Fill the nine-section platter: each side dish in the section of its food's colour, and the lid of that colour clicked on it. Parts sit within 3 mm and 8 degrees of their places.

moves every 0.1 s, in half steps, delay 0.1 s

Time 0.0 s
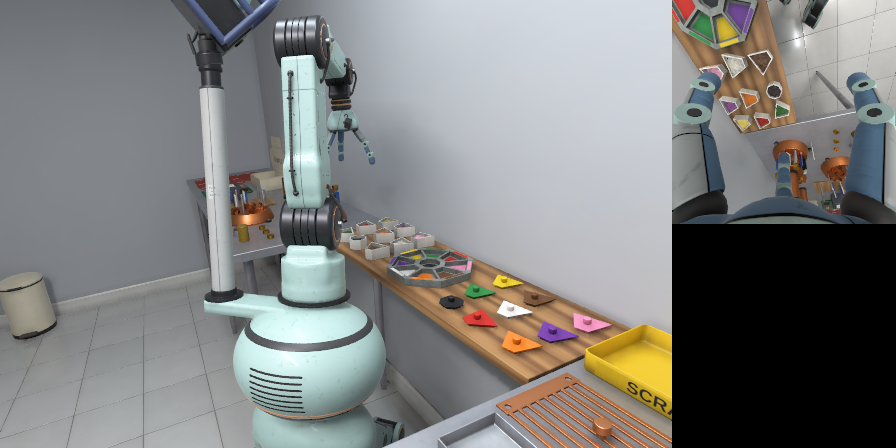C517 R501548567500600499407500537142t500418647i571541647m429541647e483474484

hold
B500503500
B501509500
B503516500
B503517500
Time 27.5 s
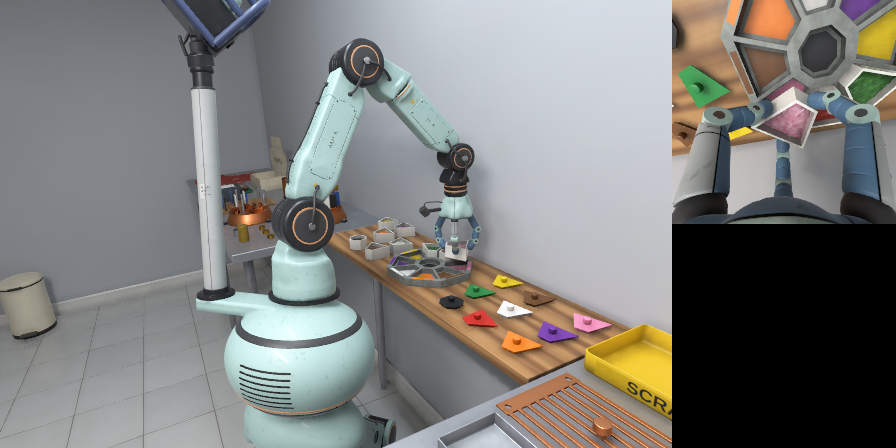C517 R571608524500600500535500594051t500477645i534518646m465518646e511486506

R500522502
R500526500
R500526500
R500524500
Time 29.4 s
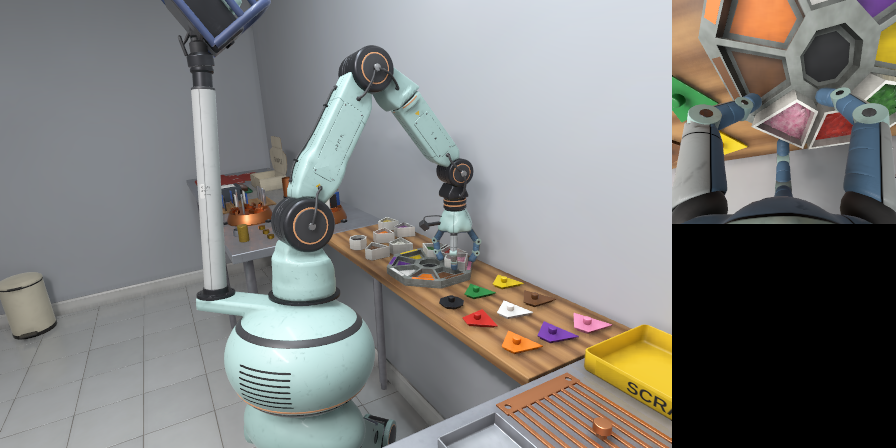C517 R571617524500600500534500594080t500458647i544525647m455525647e516489509

R500498500t500495500i499500500m502500500
R500490500
R500480500t500502500i496498500m503498500
R500468500t500506500i495497500m505497500
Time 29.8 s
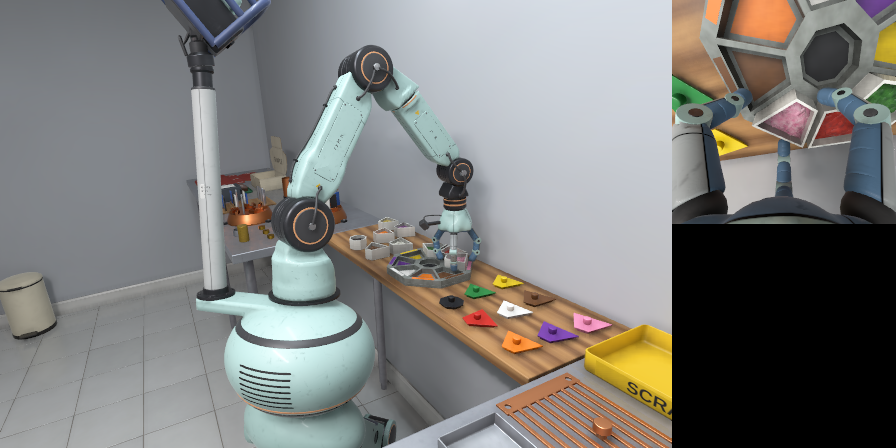C517 R571616524500600500534500594084t500451647i543525646m457525647e516489508

R500462502t500504500i496498500m503498500
R497474506t500504499i495497499m505497499
R496490518500502500500t500499500i499500500m501500500
R485498548500504500500i501500500m499500500
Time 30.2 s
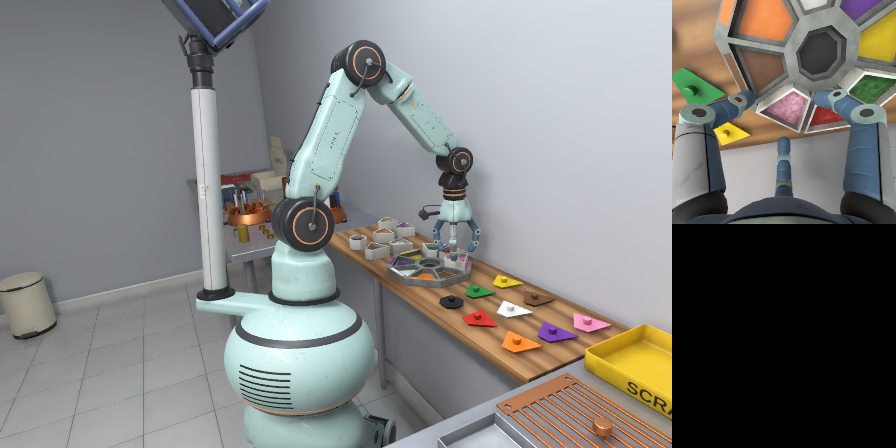C517 R571609525500600500535500594072t500456646i538522646m462522646e511486507

R472500581500506500500m498501500
R465500602502506498500
R462500610502506498500
R462500614502508498500
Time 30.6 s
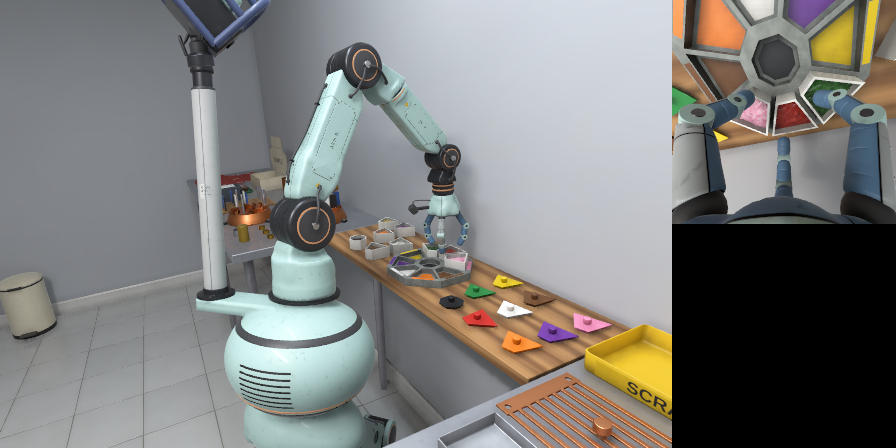C517 R565609543501600500539499592075t500455647i539522646m460523646e509488514

R461502616502508498500
R461500616504508501500
R459500615504508501500
R462500614504506499500
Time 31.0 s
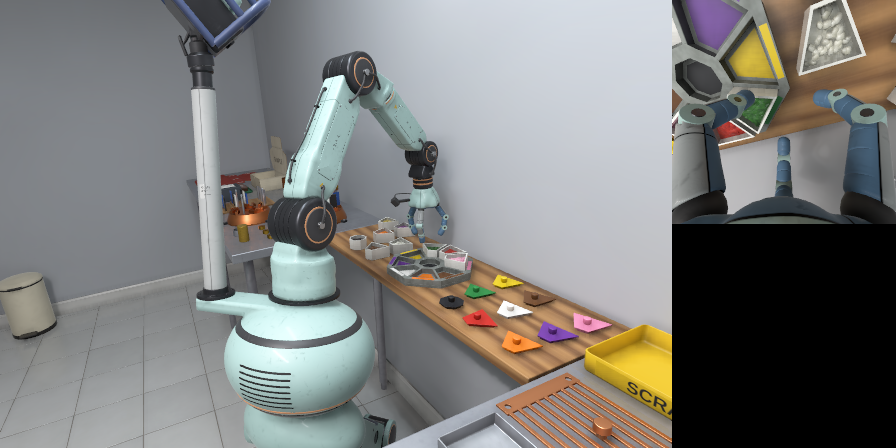C517 R557609569502600501544498590075t500455647i540522646m460523646e507492524

R462502614502506498500
R462502614502508498500
R460500613502508498500
R459500615502508498500
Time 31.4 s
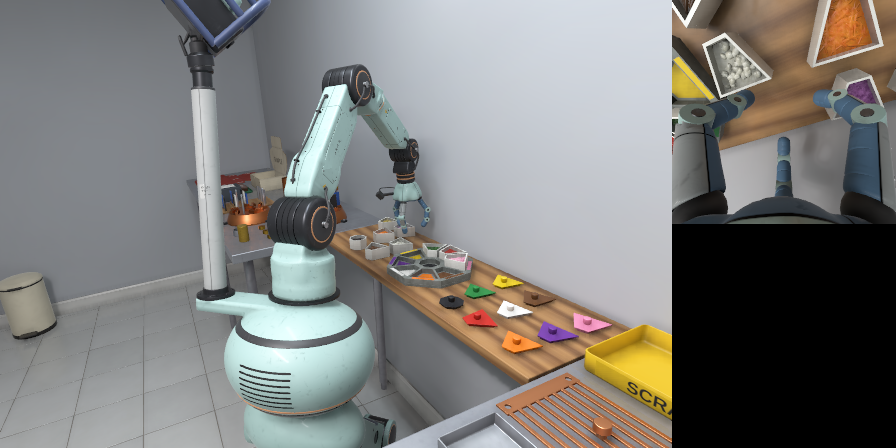C517 R549609591504600501549497587075t500455647i540522646m460523646e506497532

R461500616504508499500
R462502614504506499500
R462502610502506498500
R465500604502506498500
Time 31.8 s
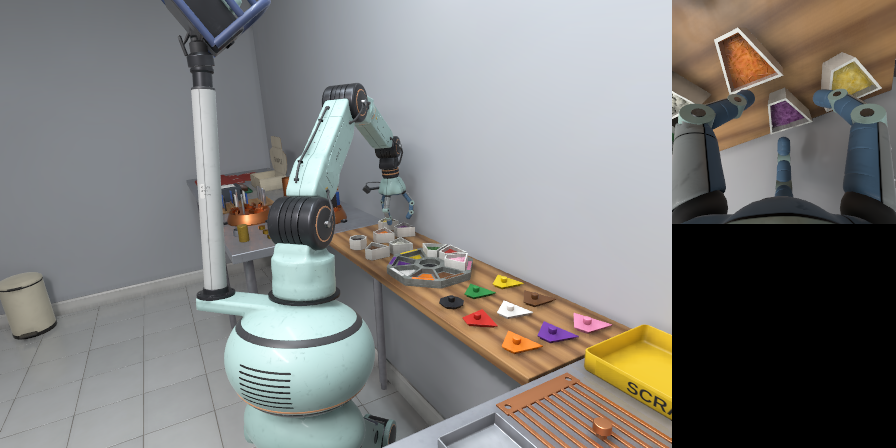C517 R541609616505600502554495584075t500455647i540522646m460523646e504508545

R472500587502506498500
R480506556
R490510525502502500500
hold
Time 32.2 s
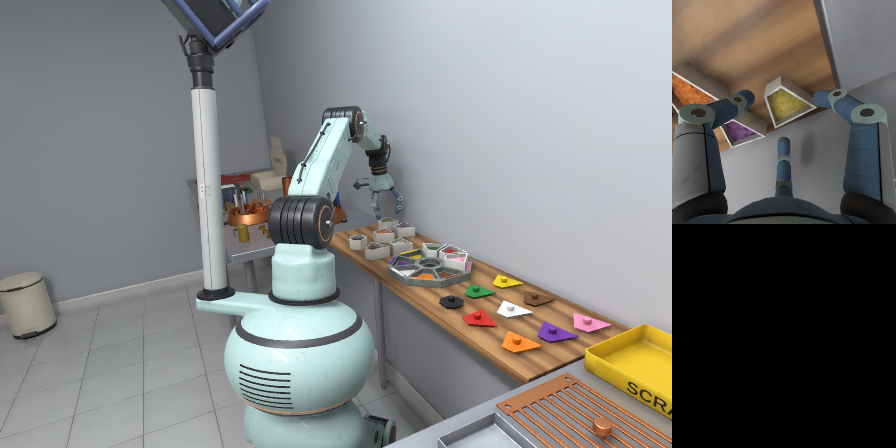C517 R534610635507600502557495582075t500454647i540522646m460523646e502523556

hold
hold
R504506503
R507512505502500500500
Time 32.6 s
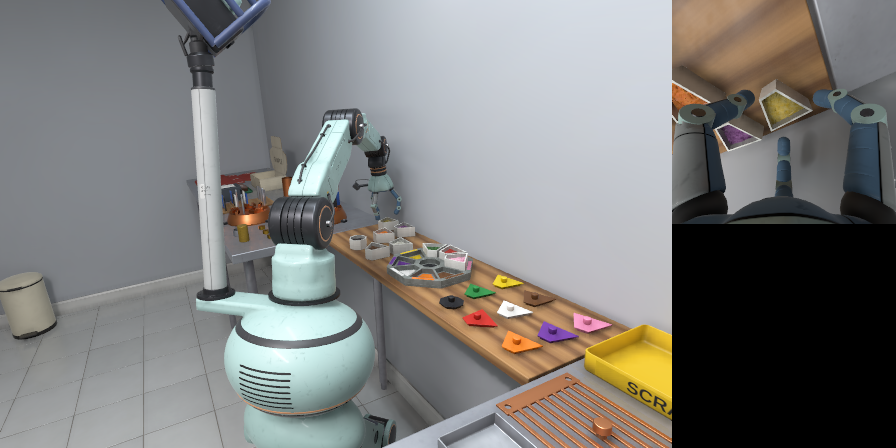C517 R534610635507600502557494582075t500454647i540522646m460523646e502523556

R506526503
R504538503t500501500i499500500m501500500
R502534500t500505499i494497499m505497499
R500524500t500501500i499500500m501500500
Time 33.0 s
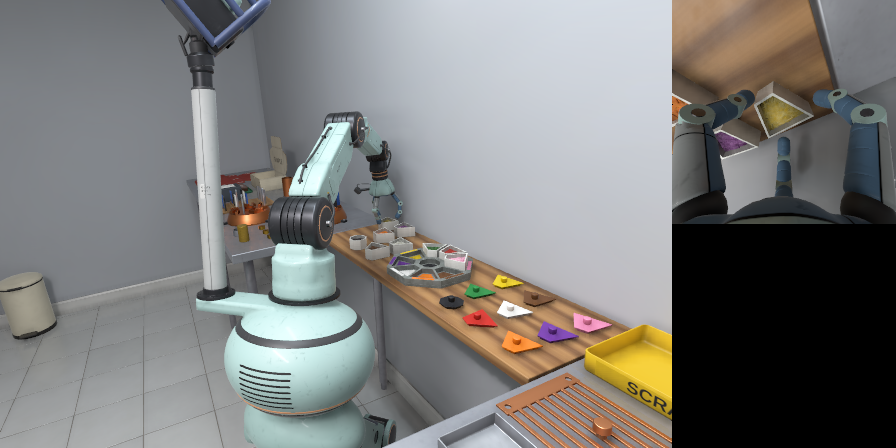C517 R535617636506600503557494582075t500455647i539522646m461523646e503526558

Rt500505500i495497500m505497500
R500502500t500499500i501501501m500500501
Rt500505500i496498501m504497501
Rt500501500i490494500m499500500
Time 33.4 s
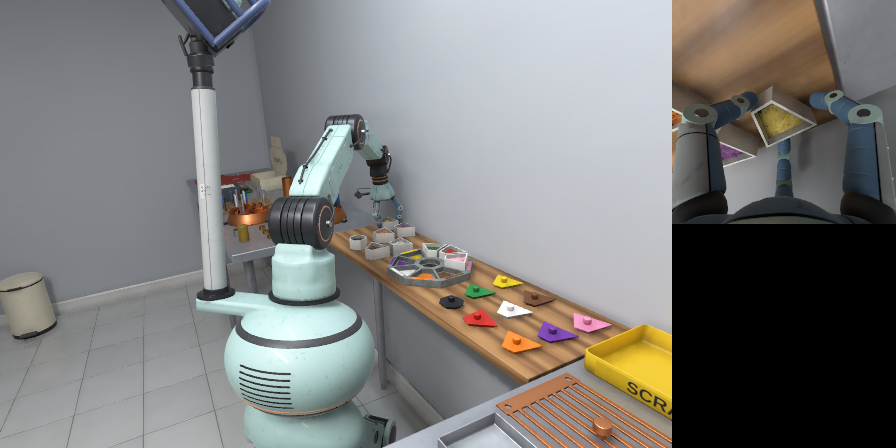C517 R536619636506600503557494582068t500458647i536521646m463521647e503527558

Rt500500501
Rt500499500i489494500m499500500
Ri490494500
Rt500502499
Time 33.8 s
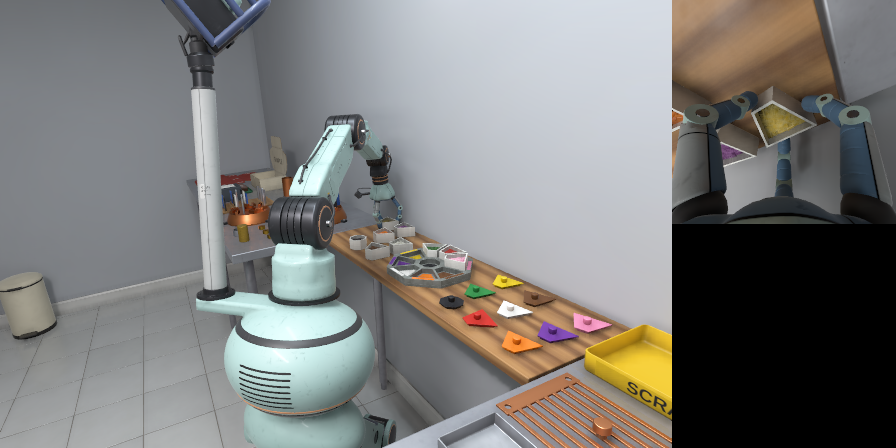C517 R536619636506600503557494582061t500458647i526515647m463522647e503527558

Rt500506499i497498498m506496499
Rt500511498i495497496m512493497
Rt500512498i492496495m515492497
hold
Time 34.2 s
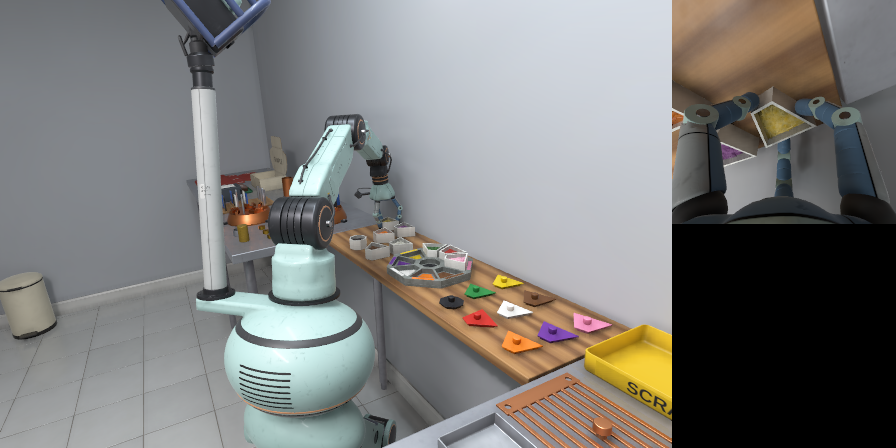C517 R536619636506600503557494582054t500461646i520511645m464521647e503527558

Rm512491497
Rm512490497
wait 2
R500492500
R500480500
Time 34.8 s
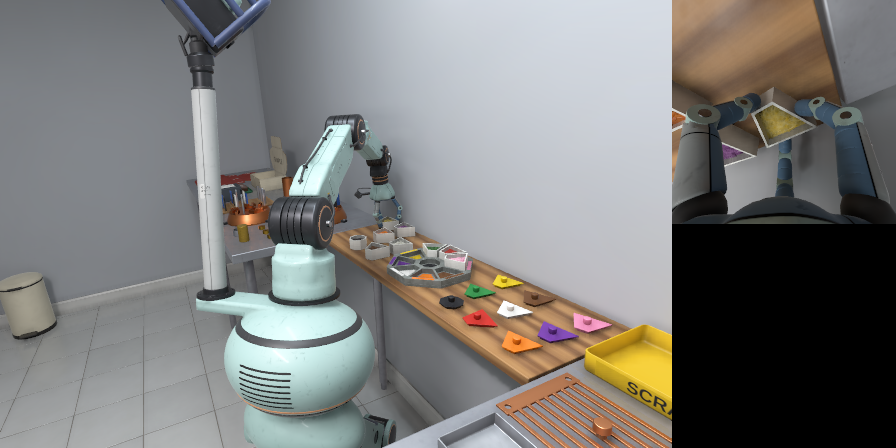C517 R536619636506600503557494582052t500462646i520511645m465522646e503527558

R501458496500498500500
R502442488500494500500
R506444460500480500500i493498498m511489497
R508460430500466500500
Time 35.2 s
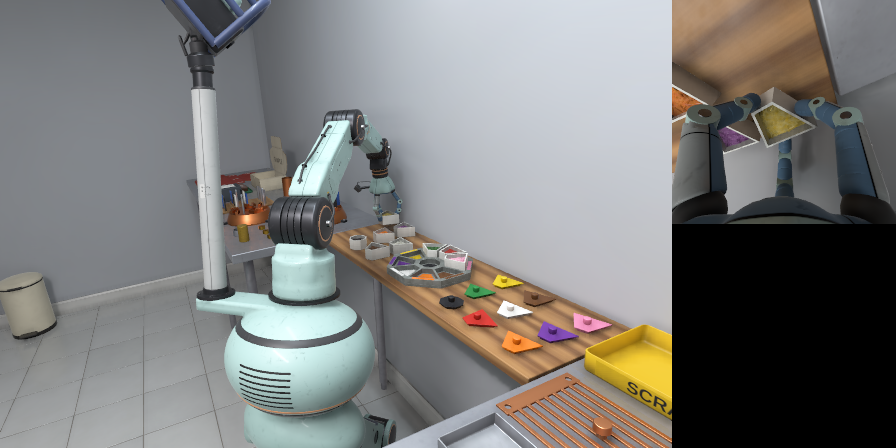C517 R536609634506600504554493584052t500462647i520511645m465522646e502518553

R512476403500454500500
R516492389498446500500
R516498385498444500500
R515498381498442500500
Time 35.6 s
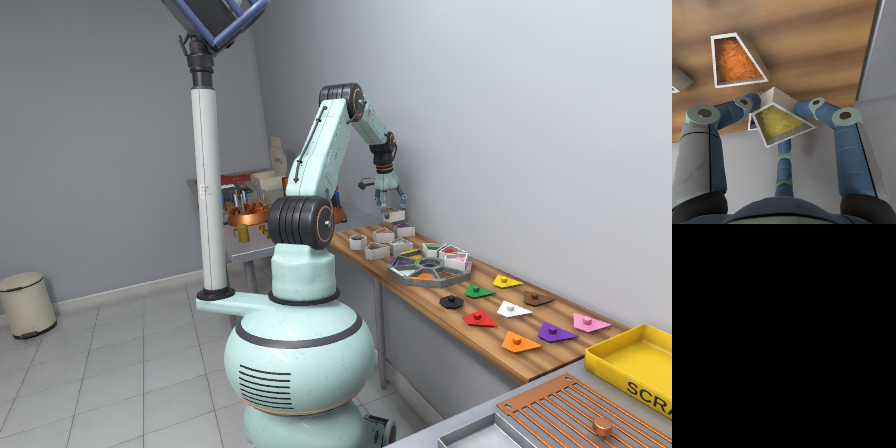C517 R539605612505600506520493598052t500462647i519512645m465521647e502500538

R515498381498442500500
R517500381498442500500
R516500383498442500500
R514500383498440500500
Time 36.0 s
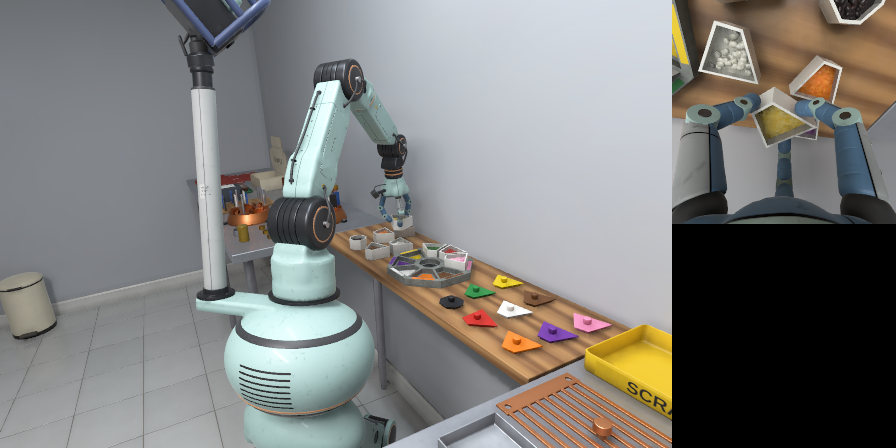C517 R541605590502600508483493598052t500462647i519512645m465521647e501492527

R514500383496442499500
R516500383496442497500
R515500393498446500500t500510497i494498498m513490496
R514500401498450500500
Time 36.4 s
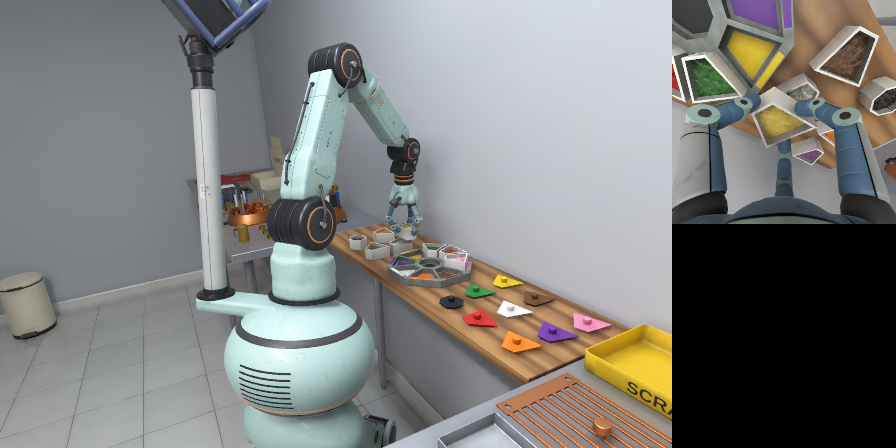C517 R544605564499600508442493581052t500462647i519512645m465521647e499484515

R509500433498466500500
R505500464498482500500
R502506488
R500512498498498500500
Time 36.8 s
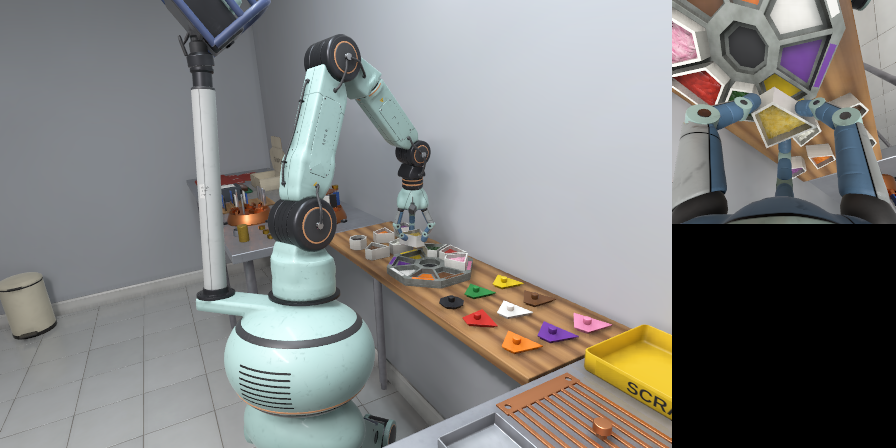C517 R546605549497600507423493564052t500462646i520512645m465522647e498482509

R500510500
hold
hold
hold
R500502500
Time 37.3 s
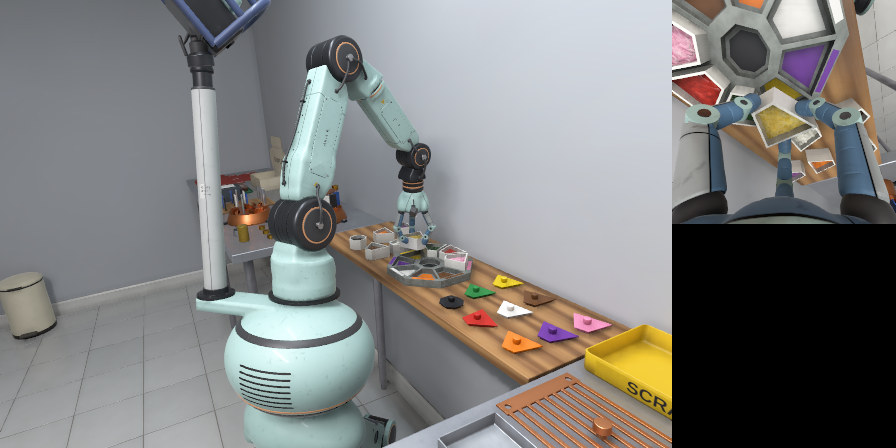C517 R546607548497600506423494563052t500462646i520512645m465522647e499482510

R498508500500498500500
R498516500
R500522500
R500524500
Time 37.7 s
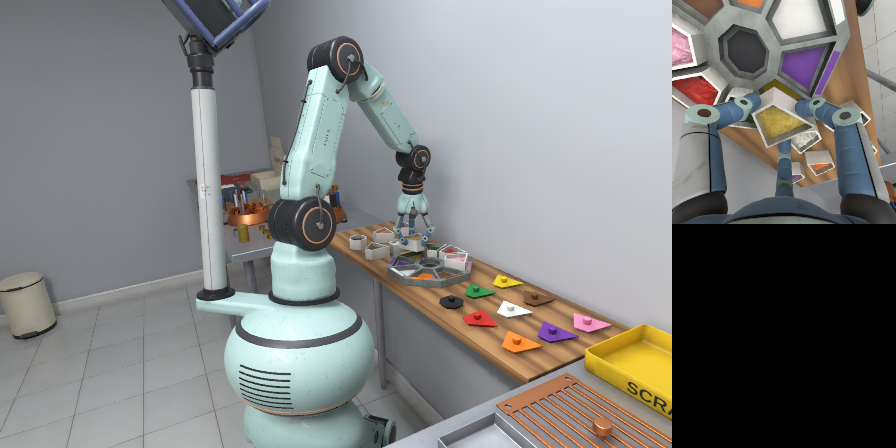C517 R546609548497600506422494562052t500462646i520512645m465522647e500483511

R500526500
R500524502
R500524500
R500518500
